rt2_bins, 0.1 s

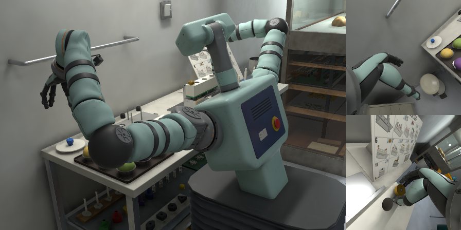R 468 -503 161, 0 0 -100, 17 -98 0, 38, tips 12 14 104, 20 64 105, 5 64 105. L 419 421 272, 0 0 -100, -100 -9 0, 81, tips 13 10 103, 18 -89 104, 3 -90 105. Base. Camera -380 952 592, 57 -74 -37, -80 -60 -4

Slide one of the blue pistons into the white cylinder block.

0 127 126 133 128 127 131 136 128 128 128 128 128 128 128 128 128 128 128 128 128 128 128 0 128 128 128 128 128 128 128 128 128 128 128 128
